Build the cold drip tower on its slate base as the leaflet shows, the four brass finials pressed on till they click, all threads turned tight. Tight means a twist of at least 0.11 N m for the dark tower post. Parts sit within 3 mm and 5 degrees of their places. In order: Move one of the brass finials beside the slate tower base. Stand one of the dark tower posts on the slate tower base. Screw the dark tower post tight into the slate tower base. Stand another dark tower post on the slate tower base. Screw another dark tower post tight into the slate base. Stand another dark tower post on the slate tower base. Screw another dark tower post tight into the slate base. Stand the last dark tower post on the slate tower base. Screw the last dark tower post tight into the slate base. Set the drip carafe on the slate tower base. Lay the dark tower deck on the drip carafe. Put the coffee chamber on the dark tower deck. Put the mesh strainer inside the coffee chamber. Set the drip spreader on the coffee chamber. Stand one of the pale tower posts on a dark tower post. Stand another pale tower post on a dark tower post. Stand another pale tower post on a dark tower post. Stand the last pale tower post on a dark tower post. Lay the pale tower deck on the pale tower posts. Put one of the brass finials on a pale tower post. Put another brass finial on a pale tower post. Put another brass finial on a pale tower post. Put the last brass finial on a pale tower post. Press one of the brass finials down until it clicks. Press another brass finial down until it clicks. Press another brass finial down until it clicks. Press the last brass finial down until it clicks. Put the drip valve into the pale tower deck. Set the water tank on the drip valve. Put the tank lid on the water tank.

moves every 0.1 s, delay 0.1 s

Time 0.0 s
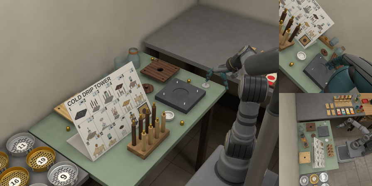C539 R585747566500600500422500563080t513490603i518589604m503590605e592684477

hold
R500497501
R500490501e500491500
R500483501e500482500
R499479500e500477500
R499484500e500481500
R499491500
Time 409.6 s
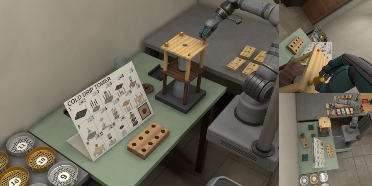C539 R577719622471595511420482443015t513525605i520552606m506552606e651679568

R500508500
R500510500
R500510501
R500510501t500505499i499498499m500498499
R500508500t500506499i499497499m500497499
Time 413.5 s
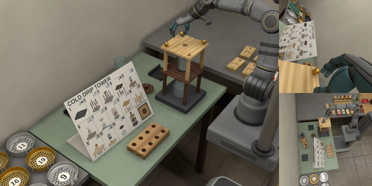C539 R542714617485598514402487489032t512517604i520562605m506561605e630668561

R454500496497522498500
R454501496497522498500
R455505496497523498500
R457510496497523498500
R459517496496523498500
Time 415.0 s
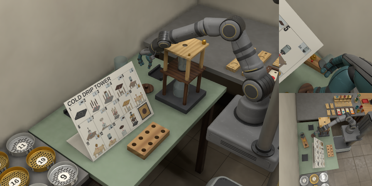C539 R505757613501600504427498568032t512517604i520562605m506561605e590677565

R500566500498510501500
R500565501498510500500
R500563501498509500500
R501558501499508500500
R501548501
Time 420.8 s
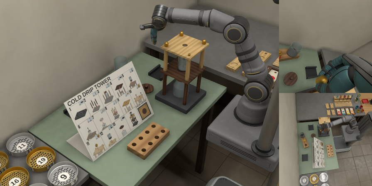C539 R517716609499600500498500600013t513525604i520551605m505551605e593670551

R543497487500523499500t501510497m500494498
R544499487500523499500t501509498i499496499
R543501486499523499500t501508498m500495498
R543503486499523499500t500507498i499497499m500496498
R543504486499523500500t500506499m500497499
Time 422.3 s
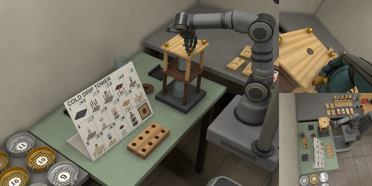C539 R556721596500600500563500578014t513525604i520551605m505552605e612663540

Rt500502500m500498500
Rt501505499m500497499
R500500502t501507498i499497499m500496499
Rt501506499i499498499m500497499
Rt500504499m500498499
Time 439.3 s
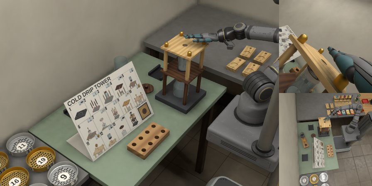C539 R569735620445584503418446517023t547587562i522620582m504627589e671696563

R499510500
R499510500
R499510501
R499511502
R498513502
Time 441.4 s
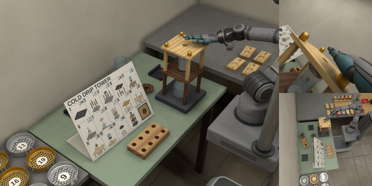C539 R568735620446584502417446516023t547587562i522620582m504627589e671697564

R477493517500486500500
R472497521500483500500
R468499523500481500500
R468500523500480500500
R468500523500480500500
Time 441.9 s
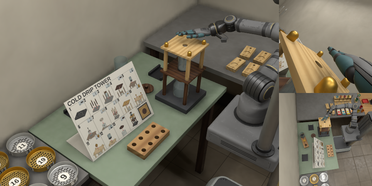C539 R559732626446584491416446499023t547587562i522620582m504627589e661699579

R469501522500481500500
R473505519501484500500
R479510515501488500500
R487513510501493500500
R493514505500496500500
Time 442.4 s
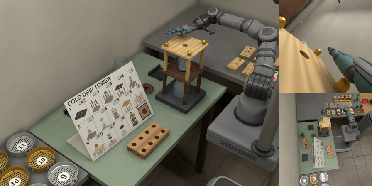C539 R547734635451584477419446476023t547587562i522620582m504627589e640707595

R498512502
R500510501
R500509502
R499510502
R498512502e497500501
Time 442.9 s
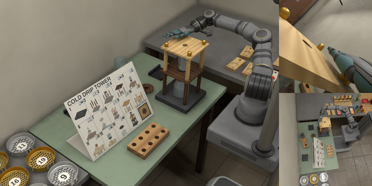C539 R545738636451584475421446473023t547587562i522620582m504627589e637711597

R499513502
R499513502
R499512501
R499507500
R500501499e502497499
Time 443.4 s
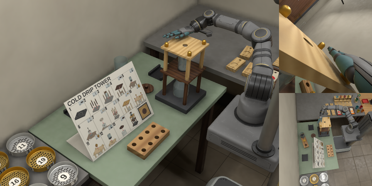C539 R545739636452585477420447472023t547587562i522620582m504627589e636709597

R500494499
R500487500
R500484500
R500484500
hold
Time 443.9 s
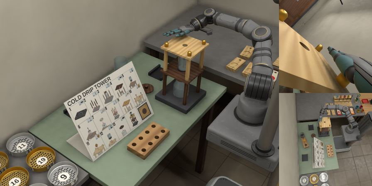C539 R545735636452584475420446473023t547587562i522620582m504627589e636707596

R499495500
hold
hold
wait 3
R500500499
hold
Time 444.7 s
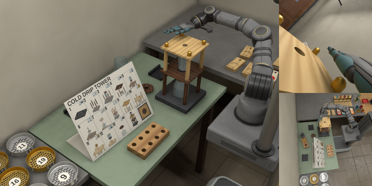C539 R545733636452584475420446473023t547587562i522620582m504627589e636706596

hold
hold
R500494500
R500485499
R504472494
R509462487
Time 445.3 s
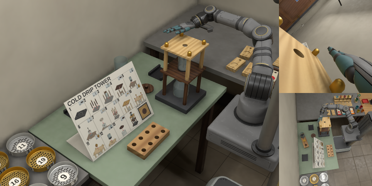C539 R545731636451584475420446473023t547587562i522620582m504627589e636705596

R519461474
R528467463e536471470
R533479456
R533489456
R526496465
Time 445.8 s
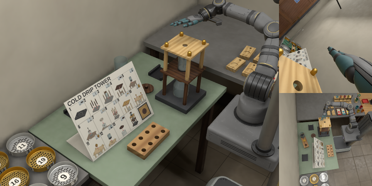C539 R554717624451584476420446473023t547587562i522620582m504627589e647695586

R518499476
R509500487
hold
hold
hold
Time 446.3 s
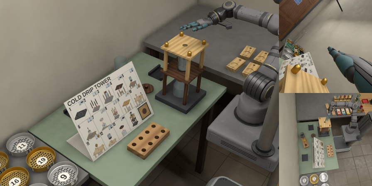C539 R562716614451584476420446473023t547587562i522620582m504627589e656692577

hold
B505503500
B513509500
B524517500
B534523500
B542529500
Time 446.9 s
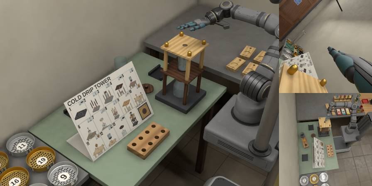C539 R557715614451584475421446473023t547587562i522620582m504627589e651692578

B549533500
B554537500
B557539500
B558540499
B557540499
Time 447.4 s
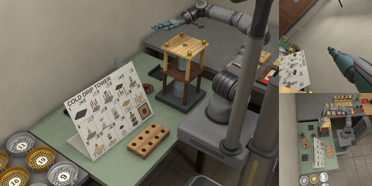C539 R526716616451584475420446473023t547587562i522620582m504627589e621692580

B555538500
B551535500
B545530500
B537525500
B527519500
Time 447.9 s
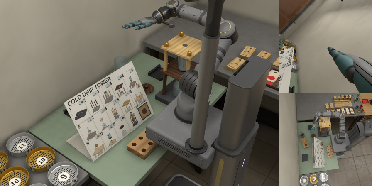C539 R494716618452584475420446473023t547587562i522620582m504627589e589692581

B518513500
hold
hold
hold
hold
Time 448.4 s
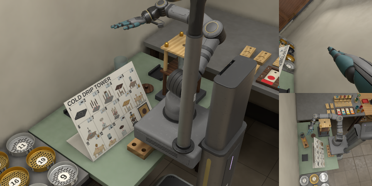C539 R484716618452584475420446473023t547587562i522620582m504627589e579692582

hold
Rm500499500
Rt509493504i500496504m500498502
Rt519472517i499487513m501493506
Rt512447532i498478518m501482511
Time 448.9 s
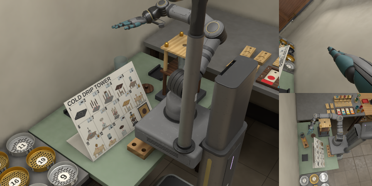C539 R484716618451584475420446473023t548586563i522620582m504624591e579692582

Rt484427538i498477516m502471512
Rt452424527i499480512m501472508
Rt453447512
Rt468470500
hold
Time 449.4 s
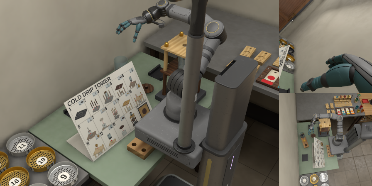C539 R484716618451584475420446473072t536508606i520593602m505594605e579692582

Rt494502500i500493502m500496500
R499495500t497511501i500488501m500491500
R499490500i500486501m500488500
R499481500t500512500i500489500m500488500
R500476500t500509500i500489500m500488500
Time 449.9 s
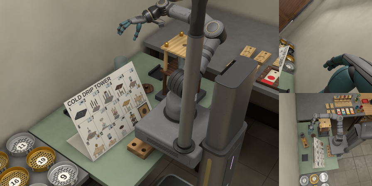C539 R484715618451584475420446473072t513497605i520581606m505584605e578691582

R500477500t500510500i500489500m500488500
R499482500t500511500i500489500m500488500
R499490501t500510500i500495500m500488500
Rt500508500i500494500m500495500
Rt500503500m500495500
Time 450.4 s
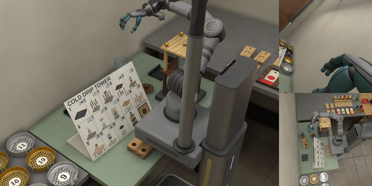C539 R484706618452584475420446473037t513514605i520564606m505564605e577689581

Rt500503499
Rt501516496i499491498m500490498
Rt500501500i500499500m500499500
R500497500501501500500i500501500
R500491501503502501500
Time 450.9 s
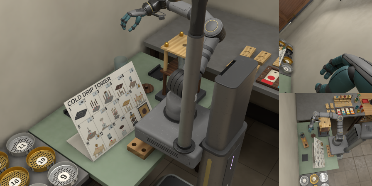C539 R484706618451584475420446473017t513526603i520556605m505556604e577689581

R501481501506504501500e500488487
R501471501509507502500t500499500e499482480
R500461500513509502500e498475472
R497455497516511502500e495472466
R492452495518512501500e489469460
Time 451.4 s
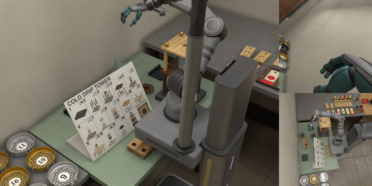C539 R485697619448585487419447473027t513519605i520559605m505559605e577683575

R484455492519513500500e481467456
R474461490520513498500e472467454
R464472490520512495500e462469456
R454488494518512493500e452473460
R447507501514511491500e442478468
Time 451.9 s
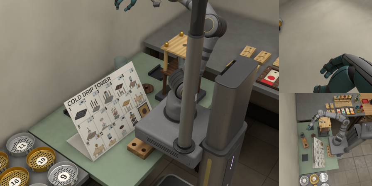C539 R477678617451584522414456475027t513519605i520559605m505559605e568669556

R443530511510511489500e435484478
R443553521506511487500e431492491
R449576531501512487500e431500505
R459595539496513487500e434509518
R473609544492514489500e440516530
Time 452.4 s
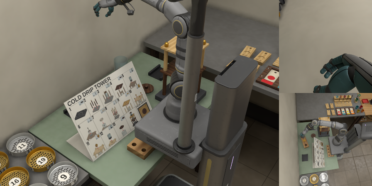C539 R454692622471586542404475485027t513519605i520559605m505559605e539663547

R488618544488515490500e449522540
R502621540486516492500e460527546
R513619534484517494500e471530549
R521612526483517496500e481532549
R525602518483516497500e489532547
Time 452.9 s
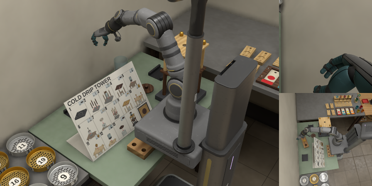C539 R449743639493595529401490510027t513519605i520559605m505559605e517672564

R526589510484515498500e497531542
R525575504486514499500e502528536
R521560500488512500500e504523529
R517544498491510501500e505518522
R511529498493507501500e504512514
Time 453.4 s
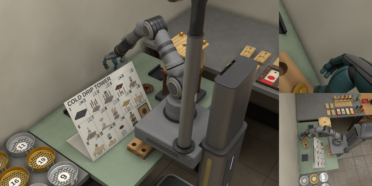C539 R460782644500600506406498534027t513519605i520559605m505559605e515686582

R506515499e503507507
hold
R500501500
hold
hold
R500504500
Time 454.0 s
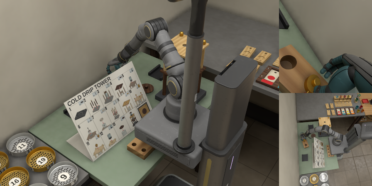C539 R463790643500600500408500540027t513519605i520559605m505559605e516689586

R500510500
R500514500
R500514500
R500509500
R500504500
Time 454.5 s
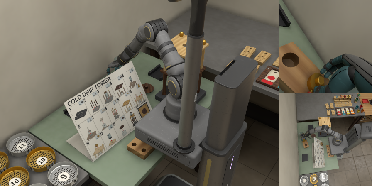C539 R462794643500600500408500540027t513519605i520559605m505559605e516691588

hold
hold
Rt500506500i500495500m500495500
hold
Ri500495500m500495500
Rt500505500i500495500m500495500
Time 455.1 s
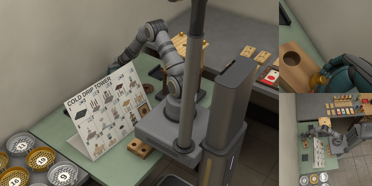C539 R462795643500600500408500540021t513523605i520556605m505556605e516692589

Rt500501500i500499500m500499500
Rt501513496i499494498m500494497
Rt503527488i498487495m499487494
Rt503527488i498487495m499487494
R500496500m499486494
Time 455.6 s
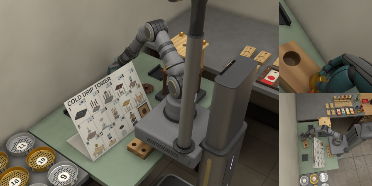C539 R462795643500600500408500540010t513529604i520551605m505552605e516692589

R500490500
R500479500t502522490m501487494
R500467500t501520491i498489496m501488494
R503455499500501499500t501518493i498490497m501489495
R508446498500502499500t501519492
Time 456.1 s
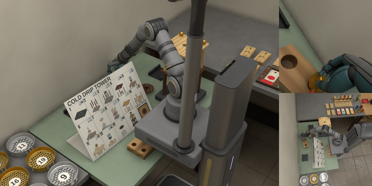C539 R462791643500600500408500540009t514530603i520551604m504552605e516689586

R513440497500503500500t501520491i497490496m500488494
R517438496500503500500
R518437495500503500500t501518493i498491497m500489495
R519437495500503500500t501517493m500490495
R519436495500503500500
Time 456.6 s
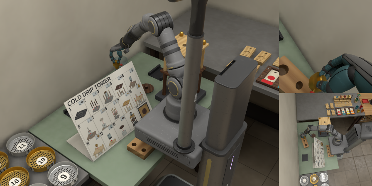C539 R468764641500600501410500543009t513530604i520551605m505552605e521675573

R519436495499503500500t501516494i498492497
R519436495499503499500t501515494m500490496
R519436495500504499500
R520438495500504500500i498493497m500491496
R523438494500504500500
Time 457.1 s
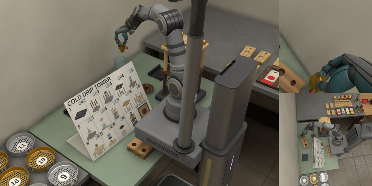C539 R476736639500600500412500548009t513529604i520550605m505552605e530667560

R530443493499503500500t501517493i498492497m499490495
R538449490500504500500t501519493i498491497m499489495
R547459488500504500500t502521491i498490496m499488494
R554469486500504500500i498489496
R559480485499503500500
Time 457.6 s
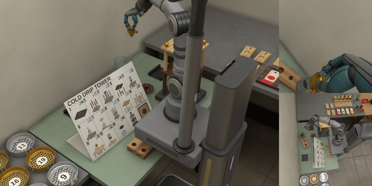C539 R490712635500600501415499553009t513530604i520550605m504552605e540663549

R561490484499503500500i498490496
R563497483500503499500
R564500483500503499500
R564500483500503499500t502519492
R563500484499503500500
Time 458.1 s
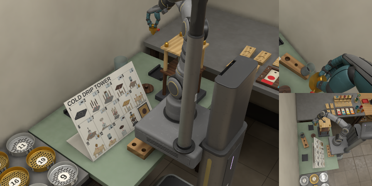C539 R518707627500600501418499557009t513530604i520550604m504552605e550663537

R562500484499503500500e515504482
R561500484499503500500
R555503486500503499500
R544509489500503499500
R529514493
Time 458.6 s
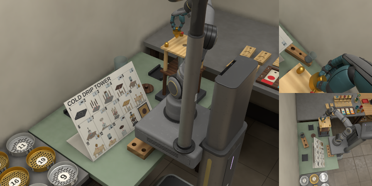C539 R545707620500600501421499561009t513530604i520550604m504552605e557665529

R515517497
R505515499
hold
R499503501t501518493i498491497
hold
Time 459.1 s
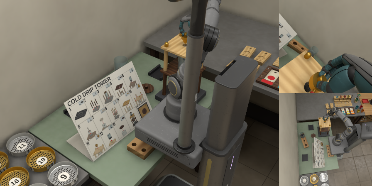C539 R553713618500600501422500563009t513530604i520550604m504552605e558665528

hold
Rm501489495
hold
Rt501517493m500490495
R499499502i498492497
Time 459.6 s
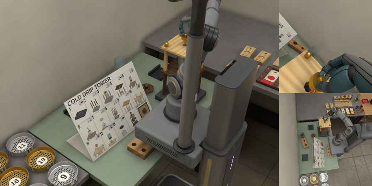C539 R553713618500600501422500562009t512529604i520550605m506552605e558665528

Rt502516494i498493497m499490496
hold
Ri498492497
Rt502517493m500489495
R499500500
